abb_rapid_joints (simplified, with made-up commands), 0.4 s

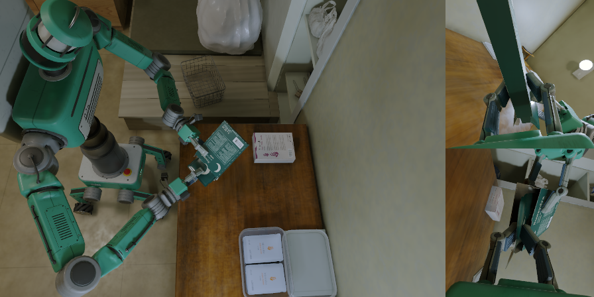R joints 80 63 64 120 -74 31 55, 517 -197 647, 71 71 -4, 3 2 100, 2. L joints 40 12 116 104 -16 32 -71, 536 -127 677, 70 -71 0, -40 -40 82, 23. Torso joints 241. Base. Camera 567 -620 1787, 2 42 -91, 100 6 5
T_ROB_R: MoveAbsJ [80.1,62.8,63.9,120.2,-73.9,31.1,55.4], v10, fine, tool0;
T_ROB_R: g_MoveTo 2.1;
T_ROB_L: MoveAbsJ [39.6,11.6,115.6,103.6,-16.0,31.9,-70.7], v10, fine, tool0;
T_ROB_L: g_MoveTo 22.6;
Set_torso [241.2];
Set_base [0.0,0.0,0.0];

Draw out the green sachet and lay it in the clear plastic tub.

T_ROB_R: MoveAbsJ [79.9,62.6,63.8,120.0,-74.1,31.3,55.5], v10, fine, tool0;
T_ROB_R: g_MoveTo 0.0;
T_ROB_L: g_MoveTo 15.2;
Set_base [0.0,0.1,0.0];
